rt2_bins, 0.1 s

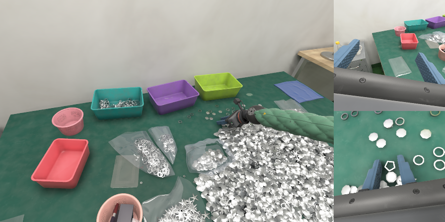R 471 -1125 766, 67 -23 -70, -32 -95 0, 32. L 849 47 1110, 48 -87 -13, -86 -43 -29, 110. Camera 454 -343 1453, 30 -68 -66, -90 -44 4

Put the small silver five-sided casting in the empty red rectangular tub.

0 128 128 128 128 128 128 189 128 128 128 128 128 128 0
